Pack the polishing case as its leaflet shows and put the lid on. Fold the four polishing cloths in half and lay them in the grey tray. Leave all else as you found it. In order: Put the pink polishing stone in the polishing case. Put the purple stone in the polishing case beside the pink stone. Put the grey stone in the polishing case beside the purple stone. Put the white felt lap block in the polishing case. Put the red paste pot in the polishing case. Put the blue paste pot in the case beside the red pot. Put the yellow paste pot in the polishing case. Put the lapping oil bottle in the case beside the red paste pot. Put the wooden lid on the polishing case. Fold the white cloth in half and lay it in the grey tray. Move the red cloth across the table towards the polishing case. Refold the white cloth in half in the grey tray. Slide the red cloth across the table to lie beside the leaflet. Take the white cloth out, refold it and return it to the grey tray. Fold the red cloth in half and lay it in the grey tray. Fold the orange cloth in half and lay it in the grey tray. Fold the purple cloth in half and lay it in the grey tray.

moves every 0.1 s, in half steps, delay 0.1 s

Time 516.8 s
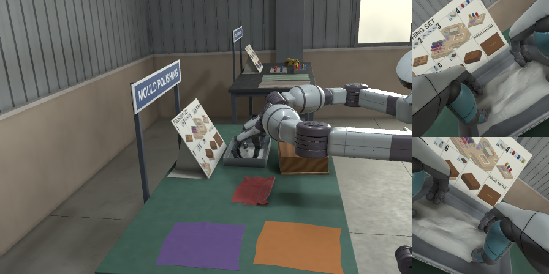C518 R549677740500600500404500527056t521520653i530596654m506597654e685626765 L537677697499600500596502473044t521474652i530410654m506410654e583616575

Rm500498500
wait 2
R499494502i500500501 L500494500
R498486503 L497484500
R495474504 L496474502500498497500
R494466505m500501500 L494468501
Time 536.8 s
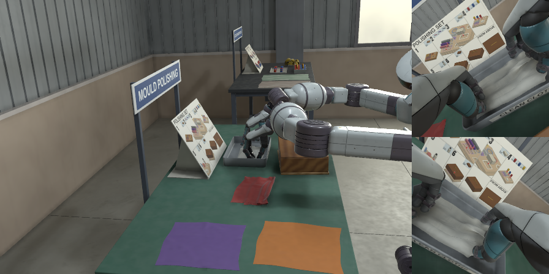C518 R552672738502600503402501522041t521528653i530628654m507551636e687626766 L547675693496600501598504478007t522456653i530429654m506429655e582614571

R488496506499500502500t500502500i500494500m499529517
R485496507t500504500i500494499
R481494509498500503500t500501500i500495499
R476494510t500501500i500494499
R474494513498500503500t500503500i500492500
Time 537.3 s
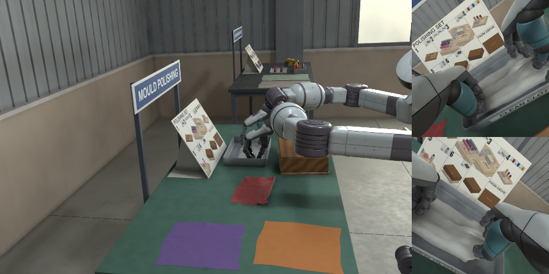C518 R549671739501600502402500522048t521531653i529617655m506581655e685626765 L547675693496600501598504478007t522456653i530429654m506429655e582614571

R473496510i500490500
R478498511498500503500t500503500i500490500
R481500506i500490500
R485500507i500490500
R490500503i500489500
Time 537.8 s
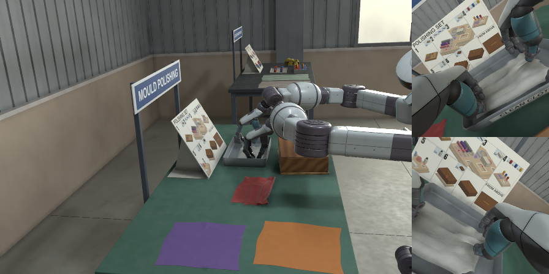C518 R543671742499600500402499522038t521534653i529602655m506582655e681627764 L547675693496600501598504478007t522456653i530429654m506429655e582614571

R495500504500500500500i500489500
Ri500489500
Ri500494500
Ri500494500
Rt500502499i500498499m500499499
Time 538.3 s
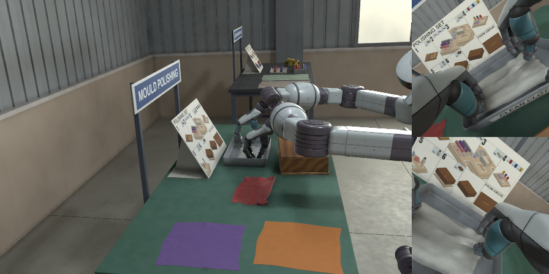C518 R541671742499600500402499522029t521534653i529586655m506582655e680627763 L547675693496600501598504478007t522456653i530429654m506429655e582614571

Rt500500499i500497500m499500500
Rt500499500
Rm500501500
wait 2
R500506500
R500510500
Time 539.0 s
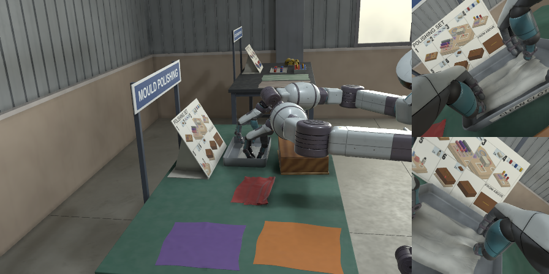C518 R541671742499600500402499522028t521534653i529582655m506582654e680627763 L547675693496600501598504478007t522456653i530429654m506429655e582614571

R500518500
R500522500
R500522500
R500516500
hold
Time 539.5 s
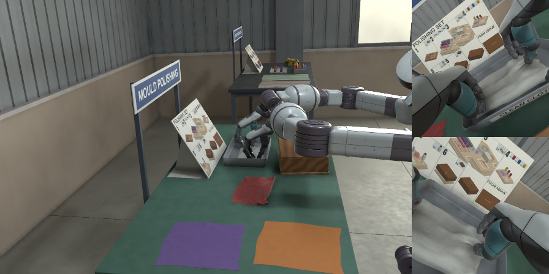C518 R541675742499600500402499522028t521534653i529582655m506582654e680628763 L547675693496600501598504478007t522456653i530429654m506429655e582614571

hold
hold
R500500500
R500504500
R500508500
R500508500
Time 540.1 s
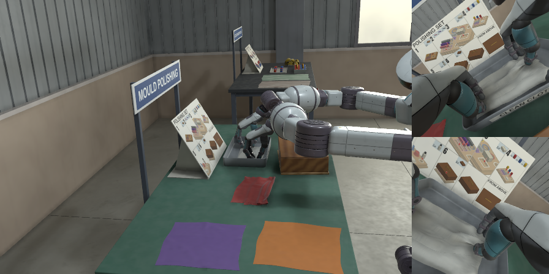C518 R541676742499600500402499522028t521534653i529582655m506582654e680629763 L547675693496600501598504478007t522456653i530429654m506429655e582614571

hold
R500502500
R500502500
R500504500
hold
hold
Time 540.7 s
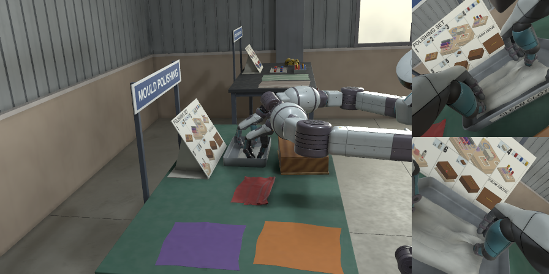C518 R541677742499600500402499522028t521534653i529582655m506582654e680629763 L547675693496600501598504478007t522456653i530429654m506429655e582614571

hold
Rt500496500i501504499m500504500
R500502500t500492500i501509499m500507500
Rt500487500i501511499m500510500
Rt501484500i500511501m500513501
Rt501482500i500510501m500515501
